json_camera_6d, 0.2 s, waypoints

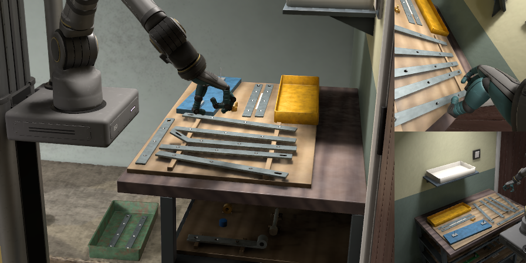R 37 -37 1485, -1 94 35, 97 -8 23, 23, tips 14 15 91, 14 64 92, 5 37 62. Base. Camera 622, 0 -94 -35
{"arm": {"position": [0.037, -0.037, 1.485], "rotation": [-0.242, -0.339, 0.909, 0.970, -0.079, 0.229], "gripper": 0.023, "thumb": [0.014, 0.015, 0.091], "index": [0.014, 0.064, 0.092], "middle": [0.005, 0.037, 0.062]}, "base": [0.000, 0.000, 0.000]}

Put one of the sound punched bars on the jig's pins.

{"arm": {"position": [0.040, -0.002, 1.490], "rotation": [-0.545, -0.300, 0.783, 0.838, -0.191, 0.511], "gripper": 0.018, "thumb": [0.014, 0.020, 0.089], "index": [0.014, 0.057, 0.089], "middle": [0.005, 0.037, 0.062]}, "base": [0.000, 0.000, 0.000]}
